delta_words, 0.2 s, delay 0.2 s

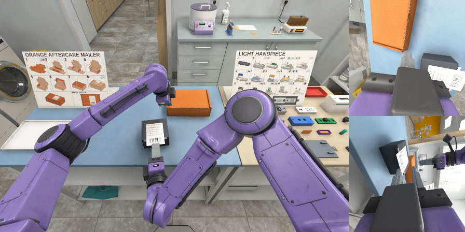R -69 521 285, -14 23 96, -3 -97 22, 28. L -25 489 510, 18 91 36, -2 37 -93, 0. Base. Head 0 49. Camera 630, 0 75 66, 100 0 0

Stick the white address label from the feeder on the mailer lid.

R left 2 down 22 away 10 L right 0 open 1 B500500500
